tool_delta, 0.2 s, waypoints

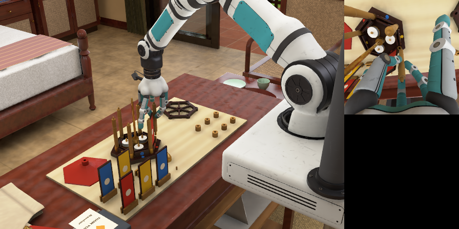R -91 729 1326, -1 100 1, 98 1 -18, 8, tips 0 -12 146, 100 -32 140, 7 9 146, -7 9 146, -89 -29 145. Base. Camera 875, -2 49 87, 100 4 0

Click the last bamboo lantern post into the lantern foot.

R495495506499500499497t500523483i500500500m488481486r512483487l500500500 B501501500
